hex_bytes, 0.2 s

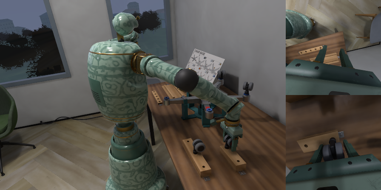R 345 676 779, -3 100 -1, -16 0 99, 63. L -113 434 1758, 1 100 1, 33 -1 94, 42. Base. Camera 737, -5 41 91, 99 13 0

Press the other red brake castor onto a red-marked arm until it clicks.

8008008008008008006E78008008008008008009EE800800800
